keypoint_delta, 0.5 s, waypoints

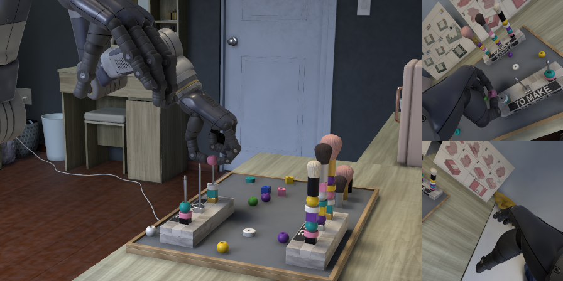R -102 100 703, 0 100 0, 92 0 -38, 96, tips 15 -12 123, 21 106 124, 4 106 125, -13 107 122, -28 104 102. L 5 289 1074, 0 100 0, -93 0 36, 6, tips 17 -32 106, 18 -62 107, 6 -44 66, -10 -41 59, -22 -41 53. Base. Camera 1198, 0 22 98, 100 -1 0

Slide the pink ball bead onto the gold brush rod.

R500500500 L500538500505500499496500502t501498499i501502498m500500500r500500500l500500500 B500500500
